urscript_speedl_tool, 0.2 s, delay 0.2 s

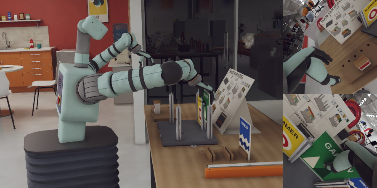R 290 390 1640, 3 100 -1, 100 -3 8, 0, tips 12 33 103, 18 46 104, 4 45 104. L 21 281 2124, 1 100 0, -100 1 -10, 44, tips 10 -11 104, 17 -68 106, 3 -68 105. Base. Camera 1413, -1 20 98, 100 3 0

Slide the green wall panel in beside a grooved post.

speedl(in_tool([0.003, 0.000, 0.087, 0.00, 0.00, 0.00]), a=5) # right
rq_move(255) # right
set_thumb([0.000, 0.000, 0.000]) # right
set_index([0.000, 0.000, 0.000]) # right
set_middle([0.000, 0.000, 0.000]) # right
speedl(in_tool([0.000, 0.000, 0.000, 0.00, 0.00, 0.00]), a=5) # left
rq_move(116) # left
set_thumb([0.000, 0.000, 0.000]) # left
set_index([0.000, 0.000, 0.000]) # left
set_middle([0.000, 0.000, 0.000]) # left
set_base([0.000, 0.000, 0.00])
